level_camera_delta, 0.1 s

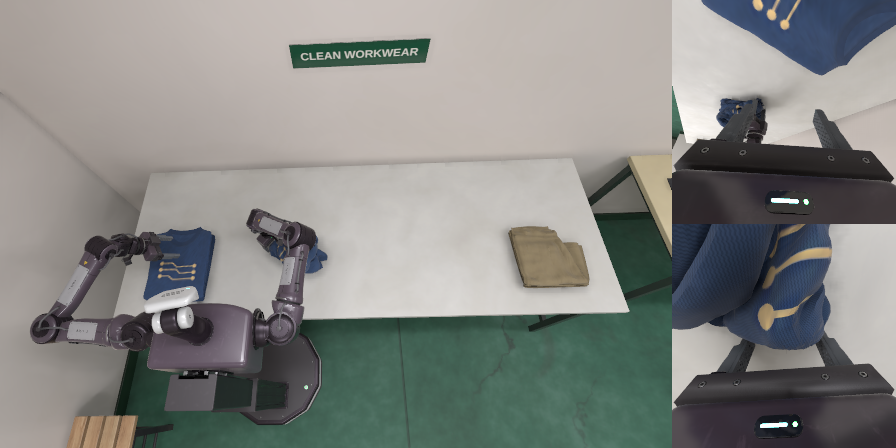R -361 1522 647, 0 100 -1, -63 0 -77, 80. L -728 1309 545, 49 82 29, -51 0 86, 80. Base. Camera 1554, -4 90 44, 100 4 0

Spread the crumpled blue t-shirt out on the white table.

R499510501500500500500 L500500500
